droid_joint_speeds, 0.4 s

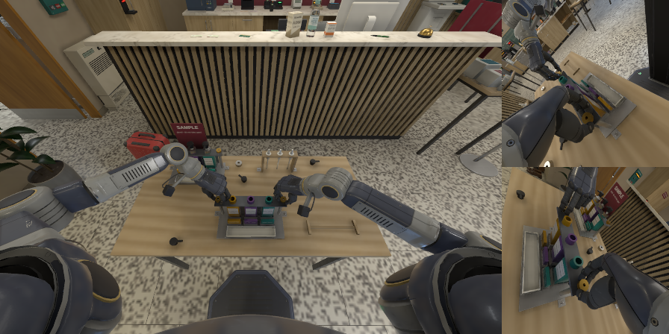R joints 68 60 -105 113 57 -52 -1, 404 -124 145, 0 0 -100, 63 77 0, 16, tips 15 31 124, 24 62 126, 6 62 125, -10 41 57, -22 42 51. L joints 52 71 -100 91 106 -66 -73, 405 127 145, 0 0 -100, 26 97 0, 15, tips 15 -32 124, 25 -60 125, 7 -63 125, -10 -41 57, -22 -40 52. Torso joints 651. Base. Head 0 52. Camera 109 0 725, 61 0 -79, 0 -100 0

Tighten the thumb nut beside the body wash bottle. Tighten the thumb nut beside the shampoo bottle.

[-0.14, -0.91, 0.01, 0.30, -1.92, -1.23, 2.05, 0.99, 0.003, 0.012, -0.007, 0.000, -0.006, -0.003, -0.001, -0.004, -0.002, 0.000, 0.002, -0.002, 0.000, 0.000, 0.000, -0.78, 0.15, 0.06, -0.67, 0.21, -1.01, -1.57, 1.00, 0.000, 0.000, 0.000, 0.000, 0.000, 0.000, 0.000, 0.000, 0.000, 0.000, -0.004, -0.002, 0.000, 0.000, 0.000, -0.002, 0.000, 0.000, 0.000, 0.00, 0.00]
